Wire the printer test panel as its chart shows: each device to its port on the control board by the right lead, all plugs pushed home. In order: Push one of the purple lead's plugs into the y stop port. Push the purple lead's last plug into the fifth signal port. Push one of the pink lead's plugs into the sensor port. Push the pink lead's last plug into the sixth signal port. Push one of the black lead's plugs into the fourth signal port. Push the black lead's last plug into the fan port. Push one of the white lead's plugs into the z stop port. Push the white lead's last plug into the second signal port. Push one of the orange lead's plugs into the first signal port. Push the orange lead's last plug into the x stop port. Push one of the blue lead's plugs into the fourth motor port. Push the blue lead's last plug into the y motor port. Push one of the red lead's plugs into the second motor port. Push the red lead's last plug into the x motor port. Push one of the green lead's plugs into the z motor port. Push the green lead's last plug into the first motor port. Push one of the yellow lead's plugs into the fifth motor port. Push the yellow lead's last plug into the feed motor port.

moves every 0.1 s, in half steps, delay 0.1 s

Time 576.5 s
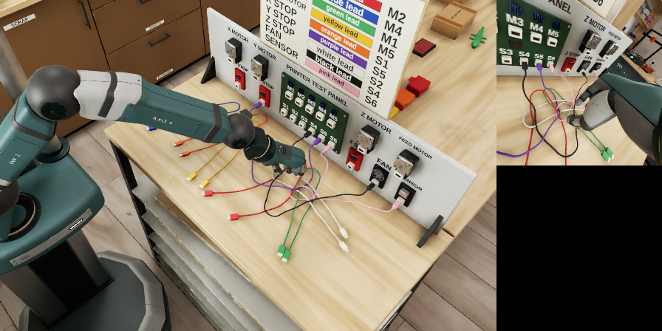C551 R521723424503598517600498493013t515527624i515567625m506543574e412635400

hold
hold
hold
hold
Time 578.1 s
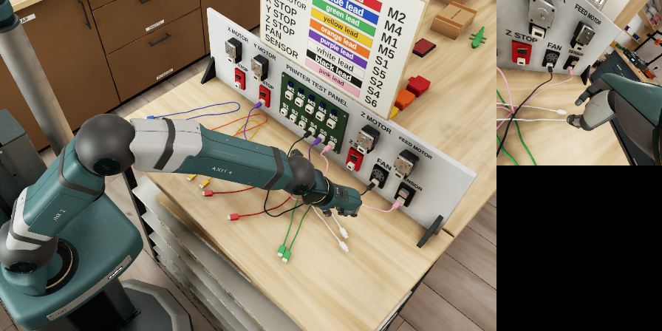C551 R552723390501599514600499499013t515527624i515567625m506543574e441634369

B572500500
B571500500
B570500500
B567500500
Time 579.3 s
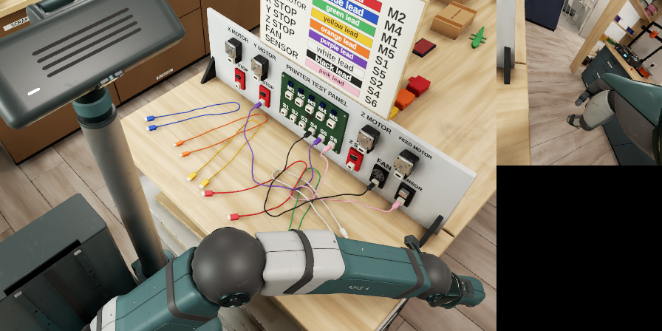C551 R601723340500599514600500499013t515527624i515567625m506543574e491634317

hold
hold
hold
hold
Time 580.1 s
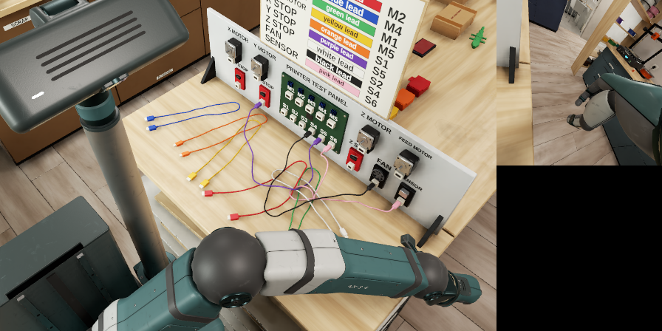C551 R598724343500599514600499502013t515527624i515567625m506543574e492633316

R430518581500484500500
R423520590500482500500
R422522595500480502500
R425522598500478502500
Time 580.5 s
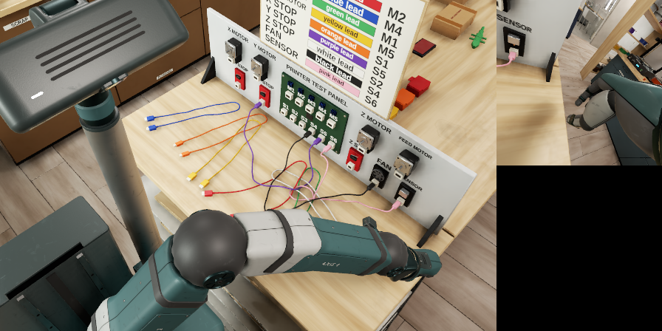C551 R585727357499599514599499512013t515527624i515567625m506543574e486629320

R426524600500478500500
R428528600500478500500
R434530592500480502500
R444530580500482502500
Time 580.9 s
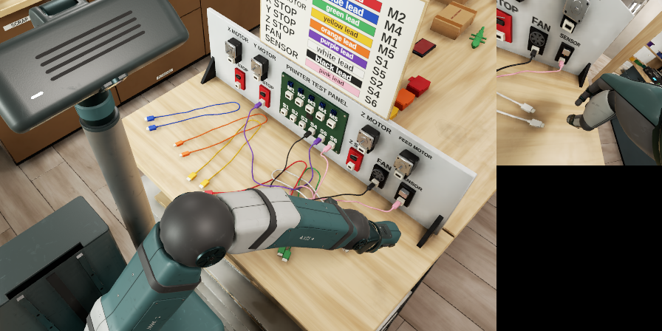C551 R569733377497599513596499528013t515527624i515567625m506543574e481628327

R460522560500486500500
R472514541500492500500
R484508522
hold
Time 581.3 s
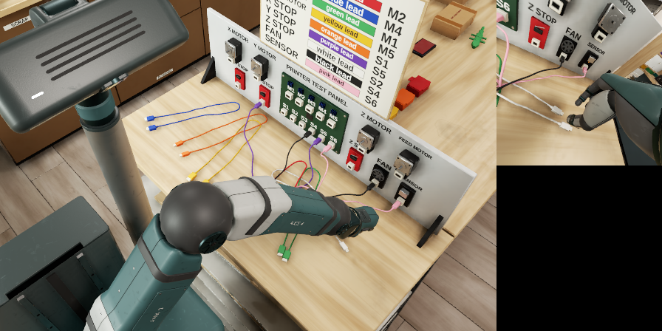C551 R560738389495599513593500538013t515527624i515567625m506543574e480629332

R497500503500500500500
hold
hold
hold
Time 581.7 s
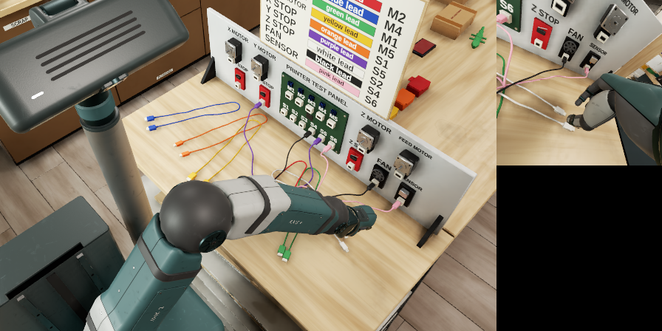C551 R559738390495599513593500538013t515527624i515567625m506543574e480630333

R498510509502500500500t500503500i500498500
R495522515t501507499i501494499m500500499
R494530518t500502500i500499500m499500500
R493530516502500502500t500505499i500496499m500500499
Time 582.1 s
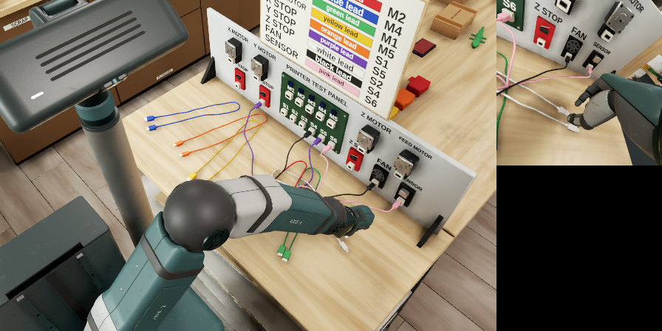C551 R559741392495599514592500538008t515531624i516564625m506543574e481631334

R494528511t500499500i499500500m500500501
R497524507t500504499i500496499m500500499
R498522502t501507498i501493498m500500497
R500518500t500498501i500502501m500500501
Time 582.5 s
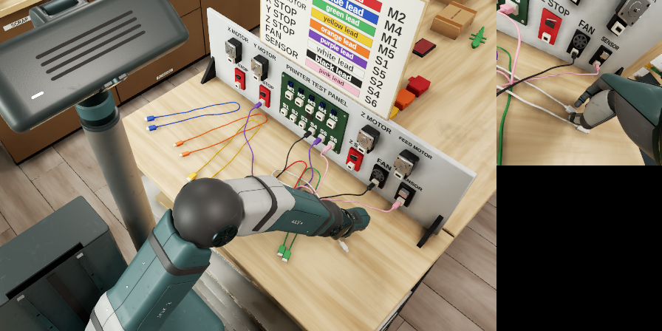C551 R558747394494599515593500538005t515533623i516562625m506543573e483633337

R500512500t500499500i500500501m500500501
Rt500503499i500497499m500500499
Rt500504499m500500497
Rt500502500i500498499m500500497
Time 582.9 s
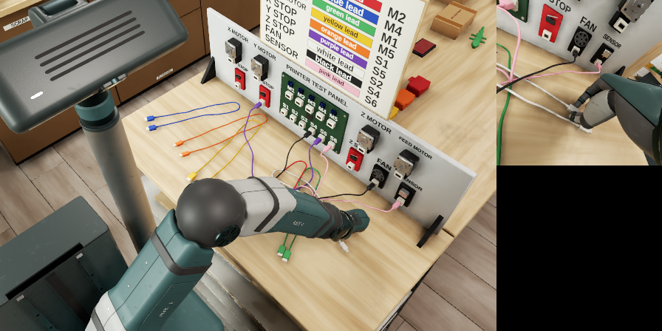C551 R558748394494599515593500538002t516535623i516560624m506543572e484635337

R498504498t500505499i501496499m500500497
Rt500506499i501494499m500500497
Ri501493498m500500497
Rm500500497
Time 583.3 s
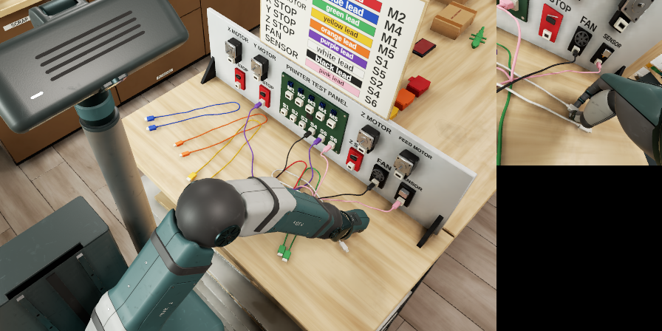C551 R558748394494599515593500538000t516536623i516559624m506544569e484634337

Rt500507498i501493498m500500497
Rm500500497
R500502500i501493498m500500497
R500492498
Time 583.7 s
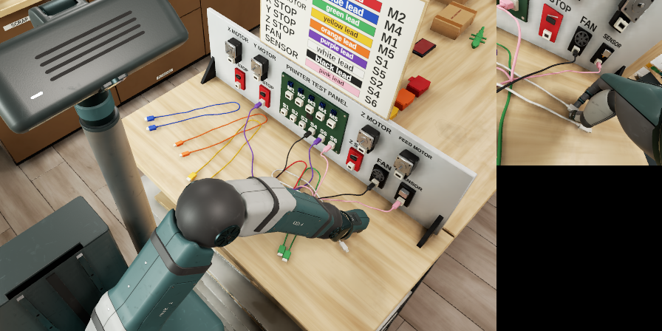C551 R558748394494599515593500538000t516536623i516559624m507544565e484634337

R497476497
R490460492m500501499
R480452484
R467450468
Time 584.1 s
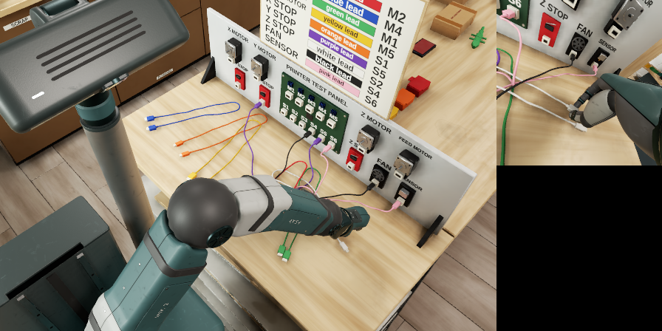C551 R557743393494599515593500538000t516536623i516559624m507544563e482632335

R454456457
R447488452500502500500
R447524454
R459542464498502502500
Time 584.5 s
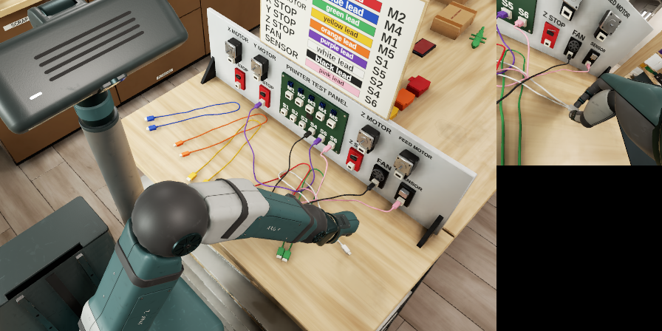C551 R548736385495599515593499537000t516536623i516559624m507545563e473624329

R472542475
R484536485
R494530493
R500524498
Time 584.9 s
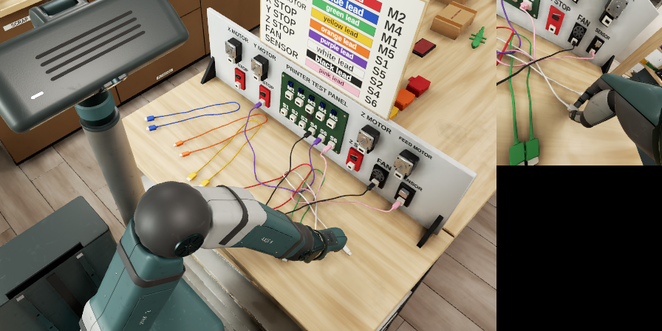C551 R542745379494599514593500536000t516536623i516559624m507545563e473624328

R500520500
R500512500
R498506498
hold
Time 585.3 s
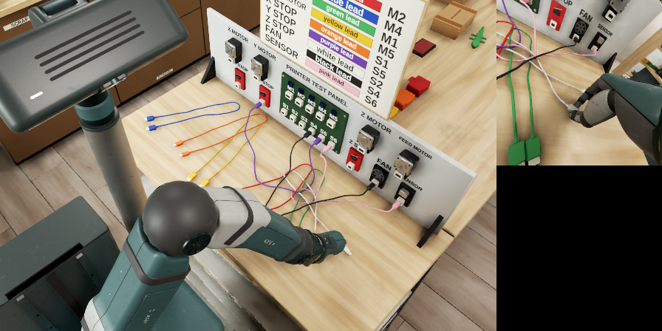C551 R542748379495599514593500536000t516536623i516559624m507545563e476626330

hold
R498506500493490497500t501505499i501495499
R498508502486478493500t500504499i500496499
R497508505479468490500t500503499i500497499
R495510505475462489500m500500501
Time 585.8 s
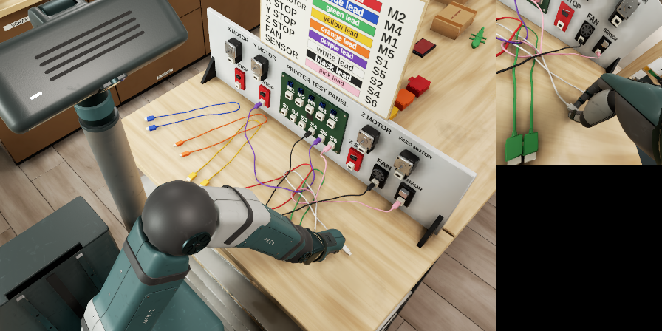C551 R542748379497600508589499545001t517536623i516559625m507545563e475626330

R495510505474458485500t498502500i500498500m500500502
R493510504476458483500
R493510504478458482500t497501500i500498500m500500502
R493512504477458480500m500500502
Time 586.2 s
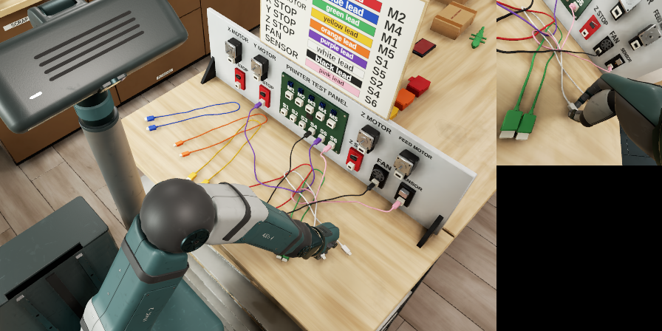C551 R542748380507599493575499567000t518537623i516560625m507544564e475626331

R492514502479460478500t496500500
R492514502480460476500m500500502
R492514500482462473500t496499500
R492514500483462471500
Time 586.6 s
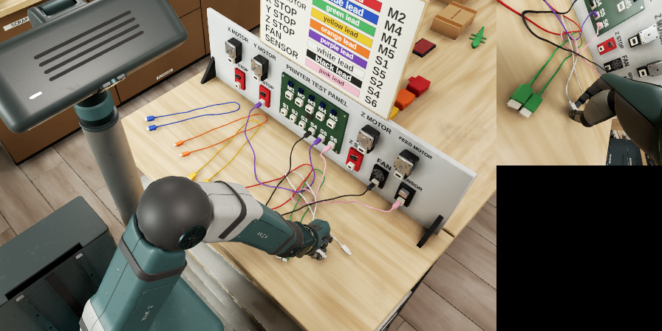C551 R542748380530594484549499587001t516537623i515560625m507544567e474626332

R492516500483464469500t499500500
R491516498485466468500t500502500
R491514498488474472500
R492514500491480477500
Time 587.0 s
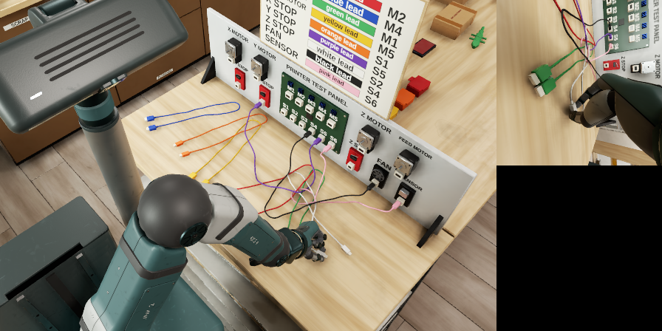C551 R541748380556582485527499596002t515536624i515560625m507544567e474626333

R494512499493488487500
hold
R498510500
hold
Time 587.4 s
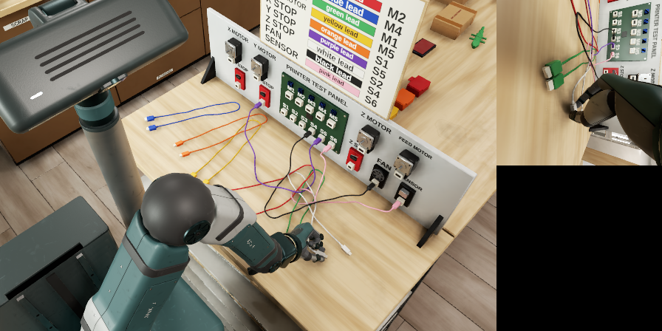C551 R541748380564576487520499598002t515536624i515560625m507544567e474627334

Rt500501499i500498499
Rt500501500i500499500
Rt500499500i500501500
Rt500497500i500504500
Rt500495500i500506500
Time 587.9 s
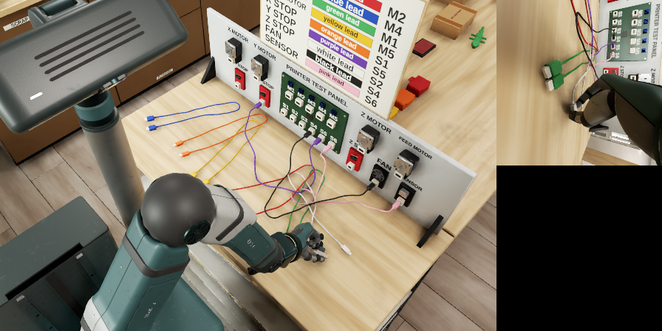C551 R541748380564576487520499598003t515535624i516560625m507544567e474627334

Rt500491500i499508500m500500502
Rt501491501i500509501
Rt501492501i499509502
R498506500t502494501i499510502m499500502
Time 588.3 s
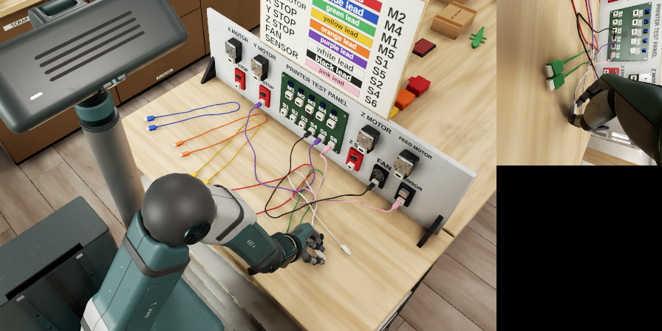C551 R541749379564576487520500598011t513528624i515563624m507544569e474627334

R498496502i500510502
R500484502499500504500t503497500m500500502
R500466502t501500500i500503500m500499504
R498456500t501511498i501490498m500499502
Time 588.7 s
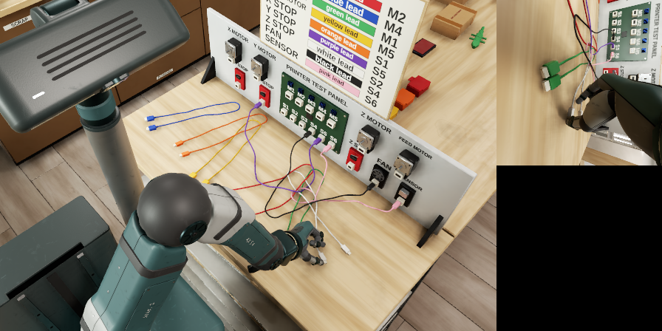C551 R541747380562577486520501598021t516523625i515573626m506544571e473626333

R498460500t499504500i500494500m500499503
R500472500t500512497i501488497m500500499
R502484500t499497501i499500501m500500501
hold
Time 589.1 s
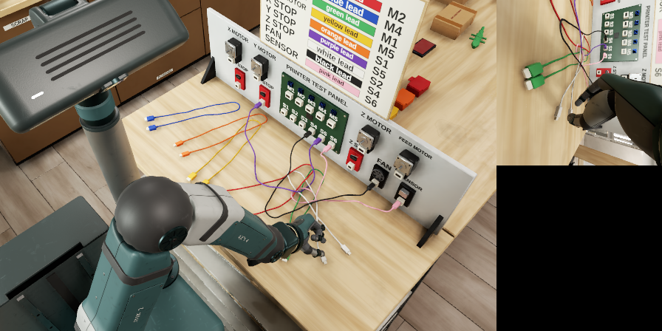C551 R541739380562577487520501598007t516532623i516564624m506543573e468622329

Ri499504501
Ri500501500
R500500500500502502500
R502494498504508509500
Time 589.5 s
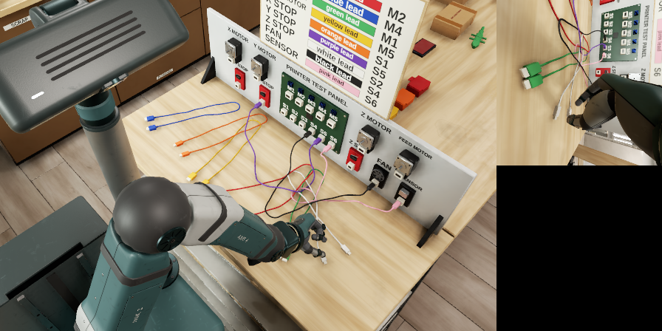C551 R541739380562577487520501598013t515527625i515567625m506543574e467622328

R505486495508516517500
R508478492514530528500
R512472487519542539500
R513466485522550544500
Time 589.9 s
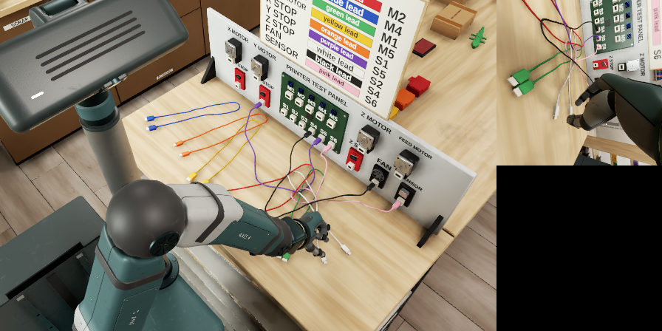C551 R541737379550585484532498595014t515527625i515567625m506543574e466621326

R513468485520554545500
R515470484520558545500
R515476482520560543500
R514482481517562541500
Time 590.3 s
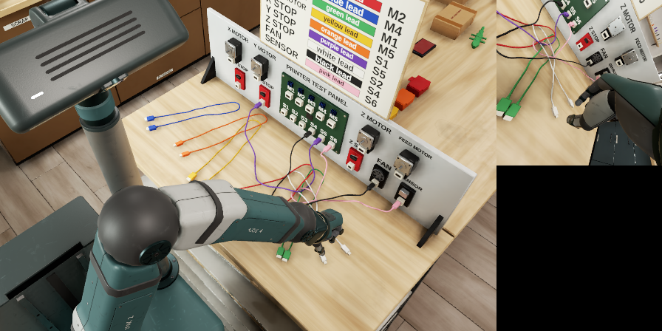C551 R543730376509599487570503572014t515527625i515567625m506543574e464619323

R514488481517562539500
R516494480514564536500
R514498481512566536500
R514500481510566535500
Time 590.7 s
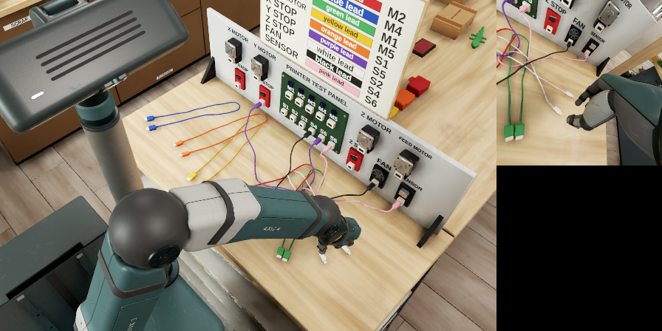C551 R544728373481598498590518540014t515527625i515567625m506543574e467620323

R514502481509566533500
R512502479507566531500
R510502479504568530500
R510502479502568528500
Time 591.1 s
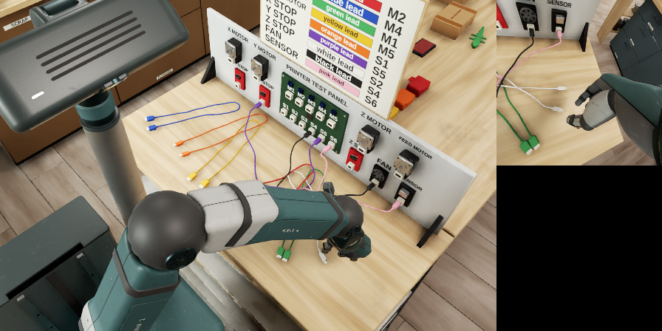C551 R546728370462590519592540496014t515527625i515567625m506543574e472623323

R508502480500568529500
R508502482498566527500
R507500484495566526500
R507500484491568524500
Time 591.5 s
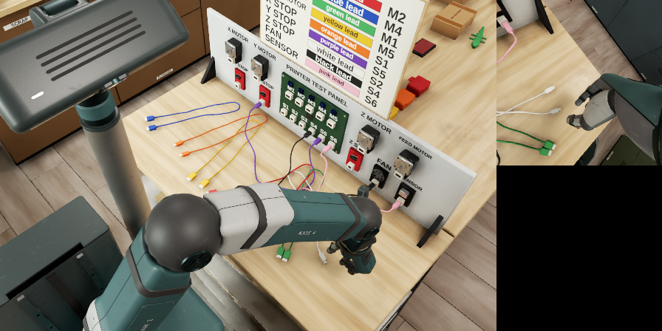C551 R548728367459582539569556455014t515527625i515567625m506543574e477625324

R504500483489568523500
R505502485486566521500
R503500487484564522500
R504500489482564520500
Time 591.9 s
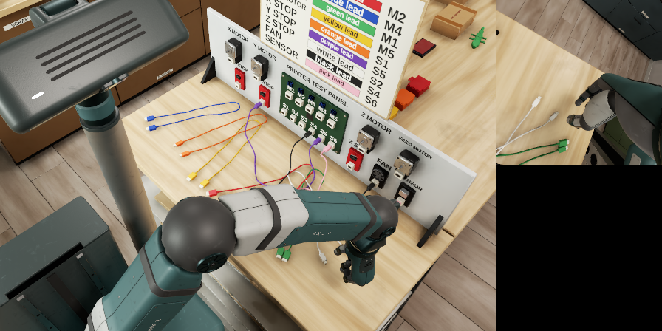C551 R549728364469580552523559423014t515527625i515567625m506543574e482628325

R504498489480562519500
R504498491475562518500
R504498491473562518500
R507500492471558517500
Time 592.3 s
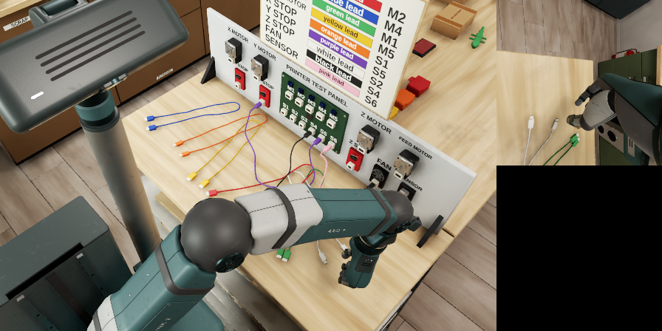C551 R551728362481584551483548414014t515527625i515567625m506543574e487633327

R507498492468558515500
R507498494466556514500
R509498496464554512500
R509500496461552510500
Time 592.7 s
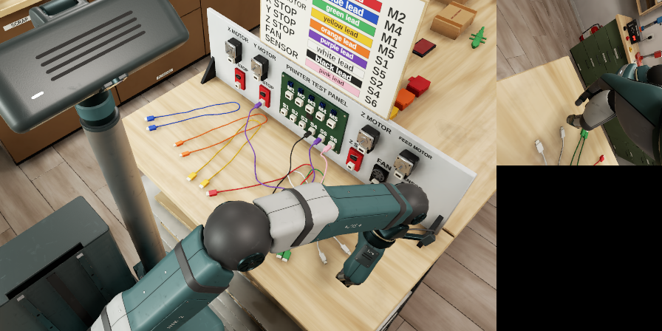C551 R553727359491594533440522423014t515527625i515567625m506543574e494640331

R509500496463548508500
R507500496471536506500
R505500497480522504500
R502502498490512502500
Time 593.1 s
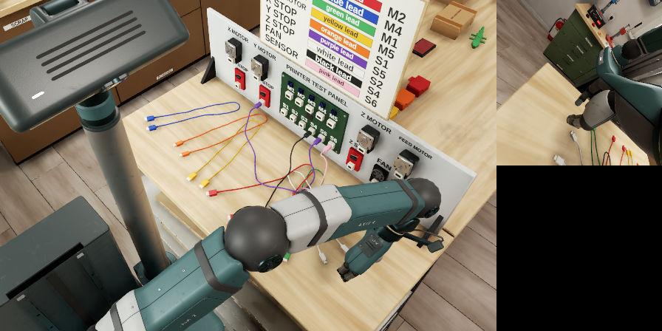C551 R555727358494599514419503441014t515527625i515567625m506543574e501649335

hold
hold
hold
B496500500
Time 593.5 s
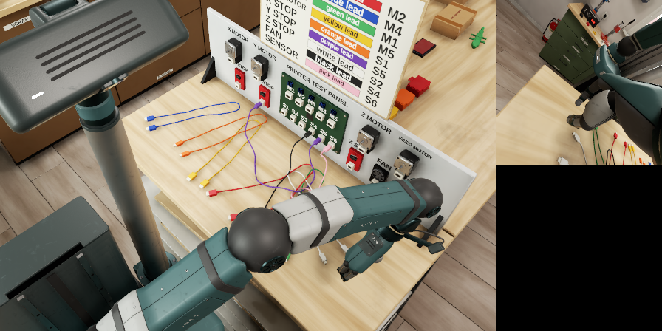C551 R555728358494599509417500445014t515527625i515567625m506543574e502651335

R500498500500500500500 B483500500
B467500500
R495498505 B456500500
B455500500
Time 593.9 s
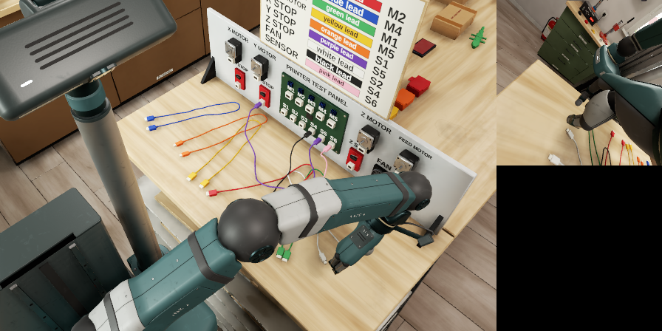C551 R549727364494599509417500445014t515527625i515567625m506543574e497651340

B462500500
B477500500
hold
hold
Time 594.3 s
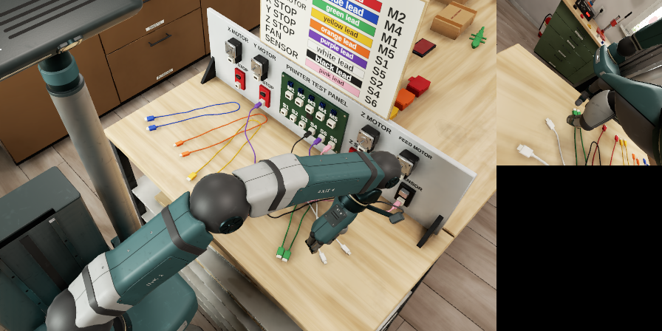C551 R539727374494599509417500445014t515527625i515567625m506543574e487651351

hold
hold
hold
hold
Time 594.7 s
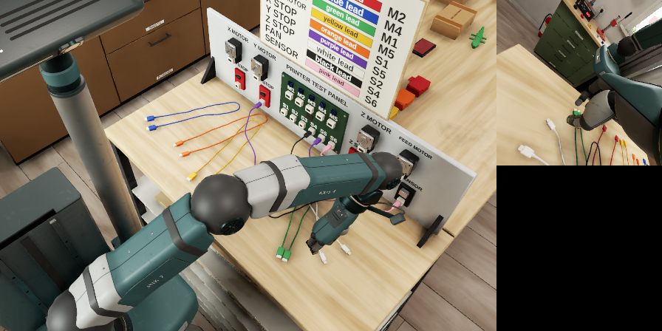C551 R539727374494599509417500445014t515527625i515567625m506543574e487651351

R502510508500498500500
R504520518
R508532527500496500500
R511538530500494500500
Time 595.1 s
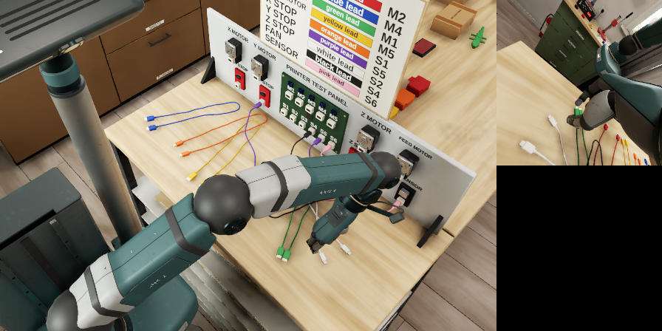C551 R540730376493599509417500444014t515527625i515567625m506543574e487653353

R508534527
R506524519502496500500
R504512509
hold
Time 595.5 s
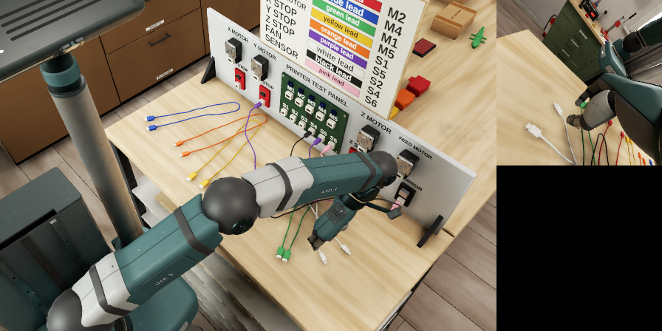C551 R542737381493599509419500441014t515527625i515567625m506543574e490660357

hold
hold
R503512495500502500500
R506526490500504500500
R507534486500504498500
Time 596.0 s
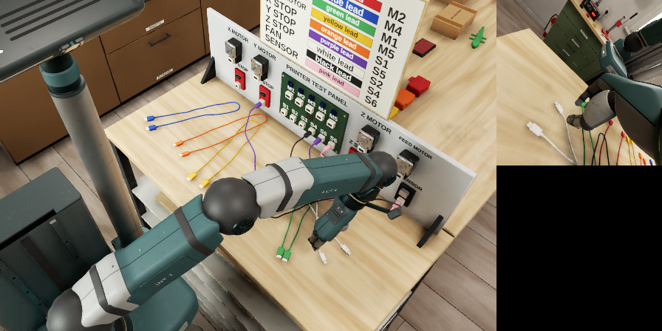C551 R542738381493599509419500441014t515527625i515567625m506543574e490661357

R508532488500504498500
R504528491
R503526495
R500522498500500500500
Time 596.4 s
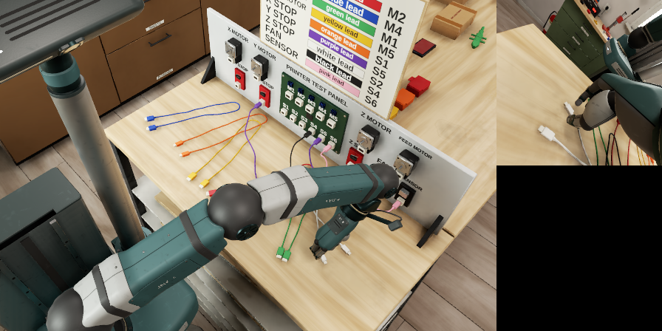C551 R543744379494599509418500443014t515527625i515567625m506543574e492664356

R498518500
R500512500
hold
Rt500506500i500495500
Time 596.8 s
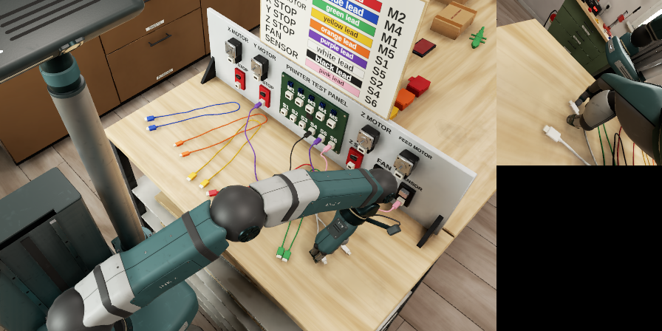C551 R544748379494599509418500443014t515527625i515567625m506543574e493665356

hold
Rt500507500
Rt501506500i501493500
Rt500505500i501493500
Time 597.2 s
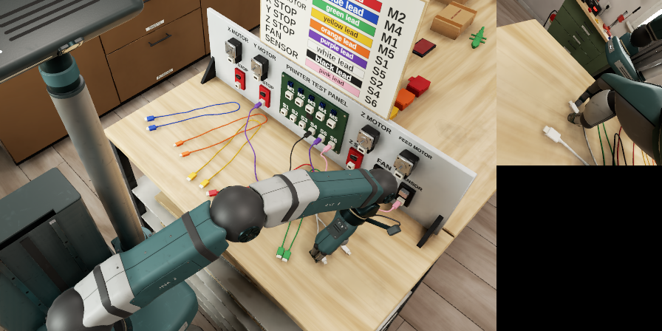C551 R544748378494599509417500444008t515532625i515565626m506543574e493665356

Rt500506500i501492500
Rt500505500i501490499
Rt500506500i501489499
Rt500504498i501491497
